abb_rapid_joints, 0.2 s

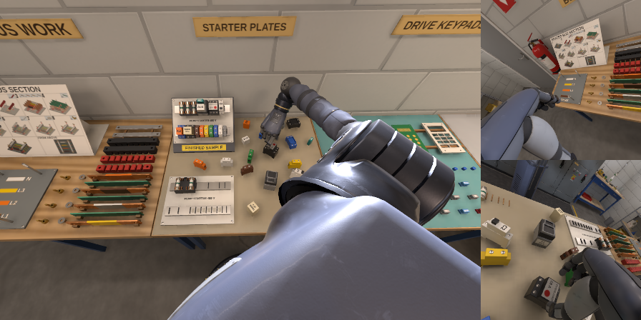R joints 7 52 0 67 84 -101 -118, 366 -495 86, 0 0 -100, -20 98 0, 31, tips 15 15 124, 15 79 126, 6 44 74, -10 40 66, -21 39 59. L joints 43 60 -10 118 62 -101 30, 494 358 431, 0 0 -100, -100 0 0, 96, tips 15 12 123, 21 -106 124, 4 -106 125, -13 -107 122, -28 -104 102. Torso joints 910. Base. Head -44 57. Camera 100 -49 727, 39 -37 -84, -69 -72 0
T_ROB_R: MoveAbsJ [7.4,51.9,-0.2,66.9,84.3,-101.5,-118.3], vmax, fine, tool0;
T_ROB_R: g_MoveTo 31.0;
T_ROB_R: Set_thumb [15.0,15.2,124.5];
T_ROB_R: Set_index [15.0,78.7,125.7];
T_ROB_R: Set_middle [6.2,43.7,74.0];
T_ROB_R: Set_ring [-9.8,39.9,65.7];
T_ROB_R: Set_little [-21.3,39.2,59.5];
T_ROB_L: MoveAbsJ [43.2,60.1,-10.5,117.7,62.0,-100.8,29.6], vmax, fine, tool0;
T_ROB_L: g_MoveTo 96.0;
T_ROB_L: Set_thumb [15.0,12.0,123.1];
T_ROB_L: Set_index [21.1,-105.6,124.2];
T_ROB_L: Set_middle [4.0,-106.2,125.3];
T_ROB_L: Set_ring [-12.6,-106.9,121.5];
T_ROB_L: Set_little [-28.1,-104.4,102.2];
Set_torso [910.0];
Set_base [0.0,0.0,0.0];
Set_head [-44.0,57.5];

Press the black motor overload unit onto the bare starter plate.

T_ROB_R: MoveAbsJ [7.5,51.9,-0.4,66.3,84.1,-101.4,-119.0], vmax, fine, tool0;
T_ROB_R: Set_thumb [15.1,15.1,124.5];
T_ROB_R: Set_ring [-9.9,39.9,65.8];
T_ROB_R: Set_little [-20.7,39.2,59.1];
T_ROB_L: MoveAbsJ [43.1,60.1,-10.4,117.7,62.0,-100.7,29.6], vmax, fine, tool0;
